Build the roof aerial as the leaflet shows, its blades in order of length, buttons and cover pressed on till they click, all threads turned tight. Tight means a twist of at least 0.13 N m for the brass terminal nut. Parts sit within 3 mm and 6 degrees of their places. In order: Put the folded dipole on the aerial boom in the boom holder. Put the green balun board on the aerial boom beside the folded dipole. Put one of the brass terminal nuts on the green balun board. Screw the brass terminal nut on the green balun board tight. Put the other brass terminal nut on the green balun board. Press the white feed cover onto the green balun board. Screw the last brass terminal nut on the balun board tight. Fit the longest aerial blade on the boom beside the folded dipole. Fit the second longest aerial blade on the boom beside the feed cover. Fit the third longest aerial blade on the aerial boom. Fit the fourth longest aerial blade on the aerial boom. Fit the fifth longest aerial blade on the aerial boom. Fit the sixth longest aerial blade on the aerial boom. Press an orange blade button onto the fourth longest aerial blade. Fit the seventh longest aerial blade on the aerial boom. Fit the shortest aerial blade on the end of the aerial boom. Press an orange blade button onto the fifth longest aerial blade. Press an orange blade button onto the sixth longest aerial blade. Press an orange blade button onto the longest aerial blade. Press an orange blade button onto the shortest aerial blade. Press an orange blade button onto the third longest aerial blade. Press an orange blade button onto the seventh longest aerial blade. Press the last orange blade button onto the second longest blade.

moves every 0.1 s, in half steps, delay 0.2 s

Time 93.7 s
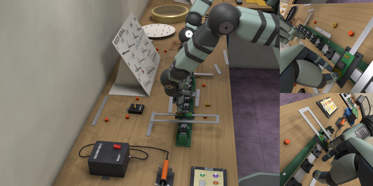C531 R539683564500600500479500402014t512521604i512558605m505537562r491534555e579582616 L527694536496600495456494411000t514470605i513451605m505463562r492466555e555590494

L506504496498610499500t498500500
L507498494498570499500
L507490494498518499500t501500500i500499501
L503490493500456500500
L501494496500408500500
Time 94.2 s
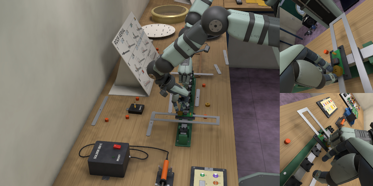C531 R539683564501600500479500402014t512521604i512558605m505537562r491534555e579582616 L528693537494600499403494475000t511470604i513452605m505463562r492466555e554598513

L501496498500388500500
L502498501500386500500
L502498501500384500500e513470423
L500498500500384500500
L500498500501384503500
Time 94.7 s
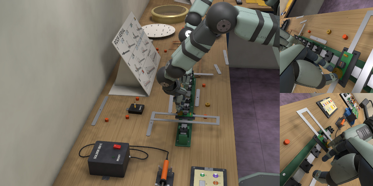C531 R539683564501600500479500402014t512521604i512558605m505537562r491534555e579582616 L527692536497600495449494414000t512470604i513451606m505463562r492466555e555590498

L500498500499382502500
L500498500500382500500
L500500500499394502500
L500506500501434503500
L502514501501484503500
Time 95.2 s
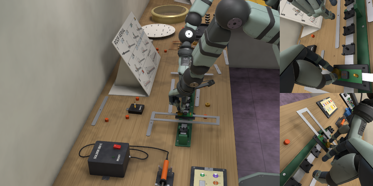C531 R539683564501600500479500402014t512521604i512558605m505537562r491534555e579582616 L528692536504600496562494422000t512470604i513451606m505463562r492466555e559583487

L502512501500544500500
L504508500499592497500i500499500
L505508498498616499500
L504508500500622500500
L506508500499622497500
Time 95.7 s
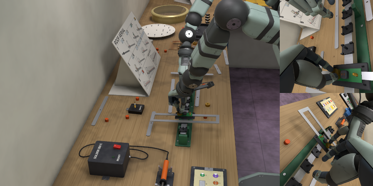C531 R539683564500600500479500402014t512521604i512558605m505537562r491534555e579582616 L527693536501600495541495409000t513470605i513452605m505463562r492466555e558584487

L509508499499622497500
L510508497498622499500i500497501
L510510495498620499500
L510510495498622499500i500496501
L509508493499614497500i499495501
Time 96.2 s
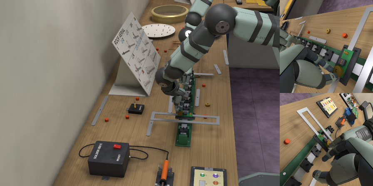C531 R539683564501600500479500402014t512521604i512558605m505537562r491534555e579582616 L526693537495600496438494422000t513470605i514454605m505463562r492466555e554591499

L510500491499572497500
L509492488498520499500i499494502
L504490491500458500500
L501494496500410500500i500499500
L501496498500388500500i500503499e501468415
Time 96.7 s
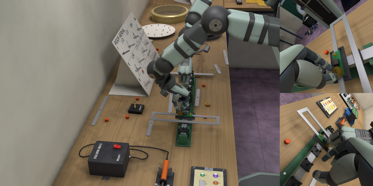C531 R539683564501600500479500402014t512521604i512558605m505537562r491534555e579582616 L528693537494600499404494473001t513470605i513450606m505463562r492466555e554597513

L500498500500384500500
L500498500500384500500i500502500
L500498500499386502500i500501500
L500496500499386502500
L499496502501384503500
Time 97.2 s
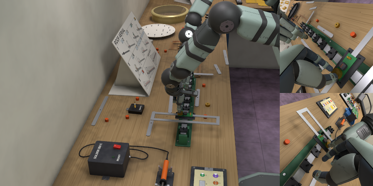C531 R539683564501600500479500402014t512521604i512558605m505537562r491534555e579582616 L527692536499600494480494402000t512470604i513451606m505463562r492466555e555588493

L500498500499384502500
L501500498499392502500e503490514
L500508500501434503500
L502514501502484501500
L502512501500544500500
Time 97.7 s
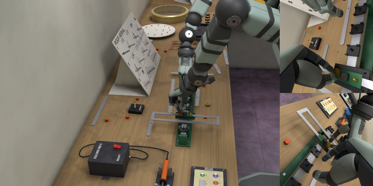C531 R539683564501600500479500402014t512521604i512558605m505537562r491534555e579582616 L528692536504600496569494428000t512470605i513451606m505463562r492466555e559582488

L504510500498592499500
L506508500499616497500
L506508500499622497500i500498500
L508510501499620497500
L509510499500620500500
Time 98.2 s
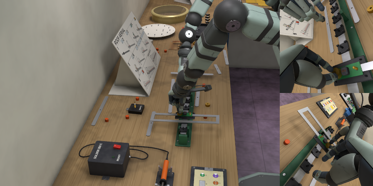C531 R539683564500600500479500402014t512521604i512558605m505537562r491534555e579582616 L527693536500600495520495402000t513470604i514453605m505463562r492466555e558585487

L510508497500622500500
L510508495498620499500
L510508495496620499500i499497502
L509506493497614497500
L510500491499574497500i499495502
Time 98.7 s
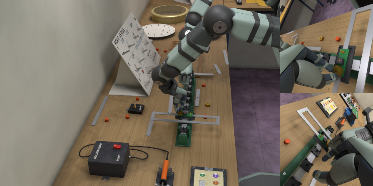C531 R539683564501600500479500402014t512521604i512558605m505537562r491534555e579582616 L527693537494600497422494437000t513470604i514453604m505463562r492466555e554593502

L508494490498520499500
L504492491500458500500
L500494496500410500500i500498500
L501496498500390500500i500502499
L502496501502394501500e507470423
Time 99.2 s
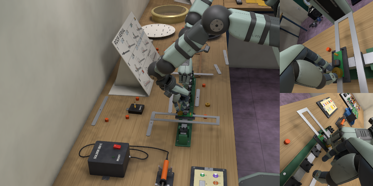C531 R539683564501600500479500402014t512521604i512558605m505537562r491534555e579582616 L528692536495600497412494453001t513470604i513449606m505463562r492466555e554596510

L502496501502434501500
Li500501500
hold
hold
L500500500502464501500t500502500i500498500
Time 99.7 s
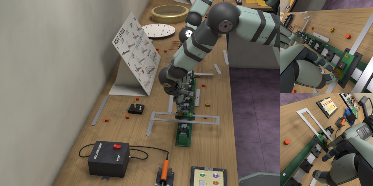C531 R539683564500600500479500402014t512521604i512558605m505537562r491534555e579582616 L528692536497600496456495410000t513470604i513451605m505463562r492466555e555589496

L500498500504426500500t500505500i499495500
L501496496506412500500t500509500i499492500
L501498496506418500500i499493500
L502500501504450500500i500495500
hold
